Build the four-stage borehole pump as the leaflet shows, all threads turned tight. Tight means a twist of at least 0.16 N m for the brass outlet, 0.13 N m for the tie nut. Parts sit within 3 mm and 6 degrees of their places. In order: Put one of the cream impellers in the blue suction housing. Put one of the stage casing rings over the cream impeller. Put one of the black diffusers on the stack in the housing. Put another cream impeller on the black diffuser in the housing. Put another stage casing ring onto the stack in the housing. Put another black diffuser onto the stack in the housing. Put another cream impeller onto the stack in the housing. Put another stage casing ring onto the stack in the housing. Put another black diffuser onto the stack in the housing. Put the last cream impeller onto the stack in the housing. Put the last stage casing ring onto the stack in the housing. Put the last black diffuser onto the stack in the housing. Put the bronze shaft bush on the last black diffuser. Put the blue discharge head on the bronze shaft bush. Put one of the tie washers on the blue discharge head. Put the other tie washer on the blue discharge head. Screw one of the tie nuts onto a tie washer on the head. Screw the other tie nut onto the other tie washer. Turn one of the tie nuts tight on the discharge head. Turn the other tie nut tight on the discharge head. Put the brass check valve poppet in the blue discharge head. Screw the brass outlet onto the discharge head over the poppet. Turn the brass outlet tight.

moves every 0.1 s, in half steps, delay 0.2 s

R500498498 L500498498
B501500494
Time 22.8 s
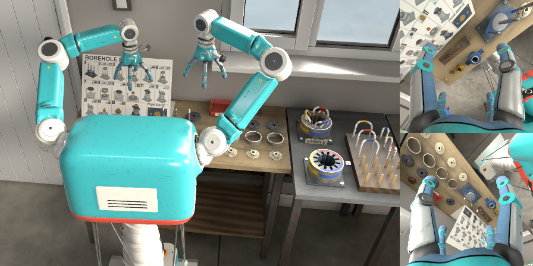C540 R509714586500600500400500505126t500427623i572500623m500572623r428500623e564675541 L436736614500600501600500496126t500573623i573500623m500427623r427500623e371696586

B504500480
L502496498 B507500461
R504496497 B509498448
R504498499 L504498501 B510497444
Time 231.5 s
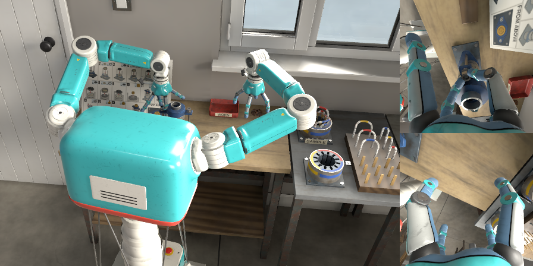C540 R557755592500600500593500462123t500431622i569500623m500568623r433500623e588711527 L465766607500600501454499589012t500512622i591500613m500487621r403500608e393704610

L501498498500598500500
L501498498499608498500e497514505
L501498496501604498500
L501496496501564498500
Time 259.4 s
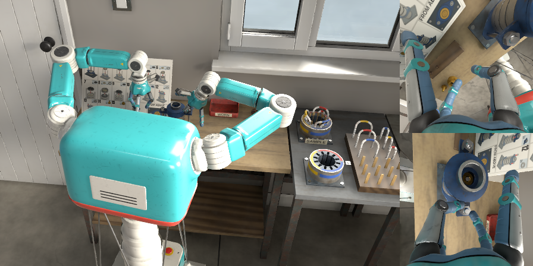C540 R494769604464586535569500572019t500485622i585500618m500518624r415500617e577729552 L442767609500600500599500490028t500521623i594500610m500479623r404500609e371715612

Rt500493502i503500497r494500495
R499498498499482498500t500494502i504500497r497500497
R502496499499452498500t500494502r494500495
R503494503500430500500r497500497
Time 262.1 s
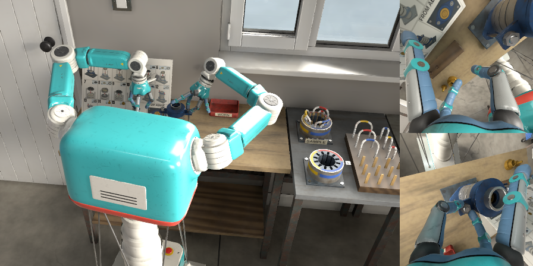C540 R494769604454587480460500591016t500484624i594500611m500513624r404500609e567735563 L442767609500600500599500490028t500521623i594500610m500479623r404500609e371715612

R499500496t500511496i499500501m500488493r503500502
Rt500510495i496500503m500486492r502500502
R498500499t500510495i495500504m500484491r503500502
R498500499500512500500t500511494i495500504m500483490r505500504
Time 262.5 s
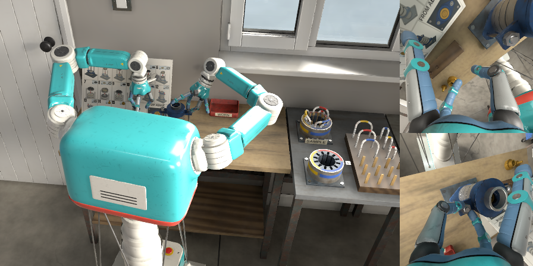C540 R494769604454587480460500591012t500487623i593500611m500512623r407500611e567735563 L442767609500600500599500490028t500521623i594500610m500479623r404500609e371715612

R499500496500534500500i495500503m500482490r504500503
R499500496500550500500t500512493m500481489r503500502
R499500496500554500500t500513493m500480488
R499500496500556500500t500514493i498500501m500479487
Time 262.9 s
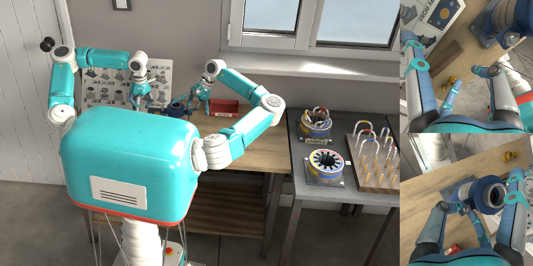C540 R494769604452587487475500597012t500487623i587500615m500512623r411500615e569735561 L443767609500600500599500490028t500521623i594500610m500479623r404500609e371715612

R499500496500558500500t500515492i499500501m500478486r502500501
R499500496501558502500t500516491m500477485
R499500496501556502500m500475484r502500501
R499500496500556500500t500517490i499500501m500474483r502500501
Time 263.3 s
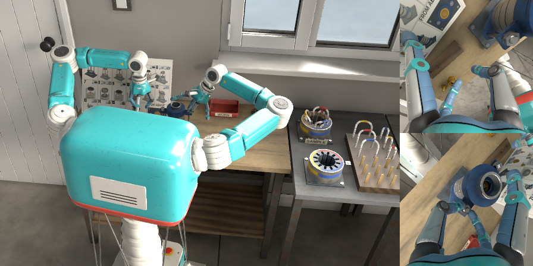C540 R494769604451587508516500599012t500487623i585500616m500512623r414500616e575733555 L442767609500600500599500490028t500521623i594500610m500479623r404500609e371715612

R497500497500558500500t500518489m500473481
R498500499500546500500
Rt500519488i499500501m500471479r501500501
Rt500520487m500470478r502500501
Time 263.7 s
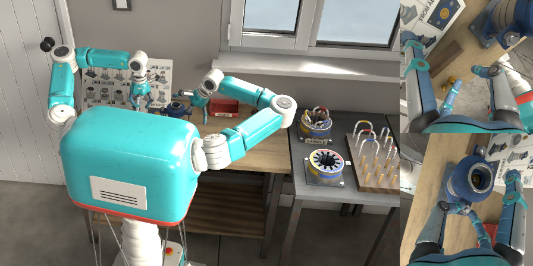C540 R494769604458587527554499584012t500488622i585500617m500513623r416500617e578730552 L442767609500600500599500490028t500521623i594500610m500479623r404500609e371715612

R500500500498504501500t500521487i499500500m500469477
Rt500521486i501500499m500469476r502500501
Rt500522485i500500499m500468474
Rt500523485i498500501m500467474r501500501
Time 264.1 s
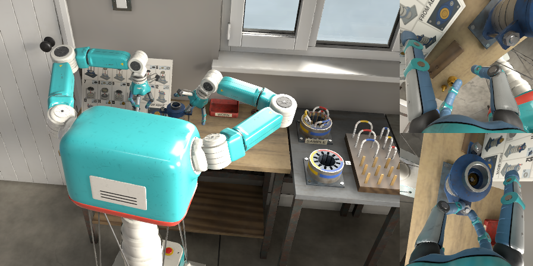C540 R494769604460587529558500581011t500488622i583500618m500512623r418500618e578729552 L442767609500600500599500490028t500521623i594500610m500479623r404500609e371715612

Rt500523484i496500502m500466472r502500501
hold
Rt500525483i497500502m500465470r502500501
R500500500500504500500t500525482i497500501m500464469
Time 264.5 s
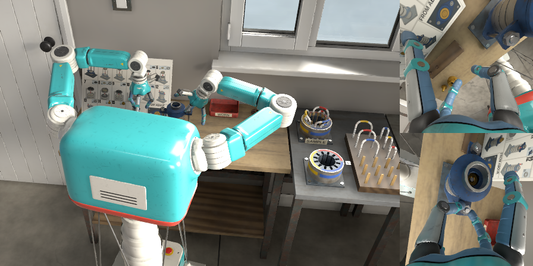C540 R494769604460587529558500581011t500488622i582500619m500512623r419500619e578729552 L442767609500600500599500490028t500521623i594500610m500479623r404500609e371715612

R500500500500518500500t500526481i498500501m500464468r502500501
R499500498500528500500t500526480i498500501m500463466e500486500
R500500500500520500500
Rt500527479i498500501m500462465r502500501
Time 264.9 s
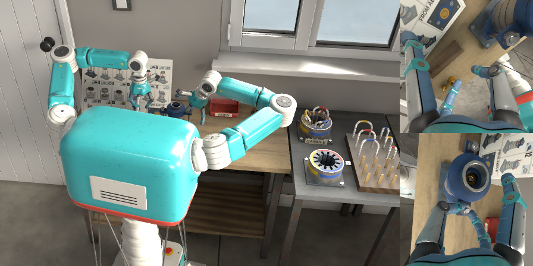C540 R494769604461587531563500578011t500488622i579500620m500512623r421500620e578728552 L442767609500600500599500490028t500521623i594500610m500479623r404500609e371715612

Rt500528479m500462464r502500501
hold
hold
Rt500520487m500471479
